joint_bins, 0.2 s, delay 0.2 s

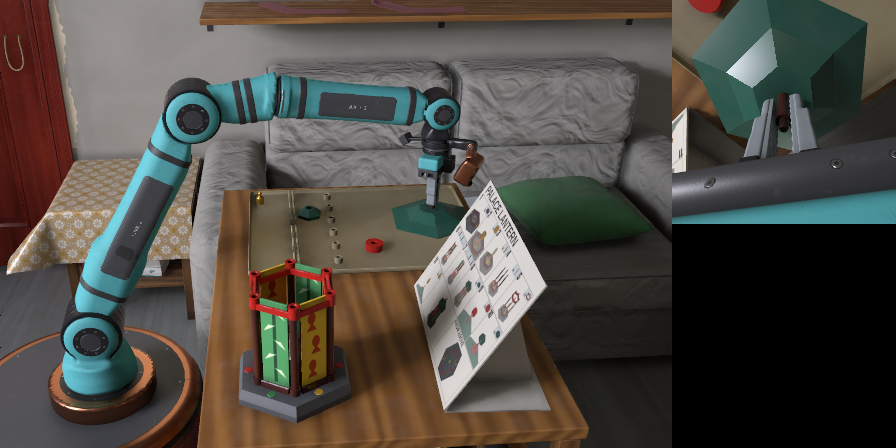R joints -21 23 74 0 82 34, 832 303 137, 0 0 -100, 22 98 0, 14. Base. Camera 944 -1379 931, -18 87 -46, 98 21 0

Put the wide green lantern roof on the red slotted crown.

136 116 139 128 129 119 0 128 128 128
